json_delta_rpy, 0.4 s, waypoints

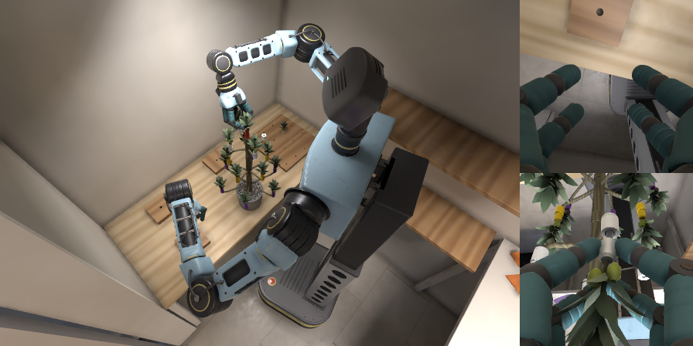R 413 -73 469, -40 14 -91, -33 -94 0, 7, tips 19 -10 131, 19 13 130, -19 7 128, -19 -5 128. L 431 245 244, 0 0 -100, 0 -100 0, 39, tips 19 28 131, 19 -28 131, -19 -28 131, -19 28 131. Base. Camera 16 495 1201, 27 -49 -83, -87 -50 1

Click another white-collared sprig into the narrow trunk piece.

{"right": {"position": {"x": -2.0, "y": 0.1, "z": -6.1}, "grip": 0.00, "thumb": {"thumb_x": -1.0, "thumb_y": 6.9, "thumb_z": -3.0}, "index": {"index_x": 3.0, "index_y": -10.3, "index_z": -3.9}, "middle": {"middle_x": 0.0, "middle_y": -3.0, "middle_z": -1.0}, "ring": {"ring_x": 0.0, "ring_y": 2.1, "ring_z": -0.7}}, "left": {"position": {"x": -0.1, "y": -0.1, "z": 0.0}, "rotation": {"roll": 0.0, "pitch": -0.1, "yaw": 0.0}, "thumb": {"thumb_x": 0.0, "thumb_y": 0.4, "thumb_z": 0.1}, "index": {"index_x": 0.0, "index_y": -0.2, "index_z": 0.7}, "middle": {"middle_x": 0.0, "middle_y": -0.2, "middle_z": 0.7}, "ring": {"ring_x": 0.0, "ring_y": -0.1, "ring_z": 0.2}}, "base": {"forward": 0.0, "left": 0.2, "turn_left": 0.0}}
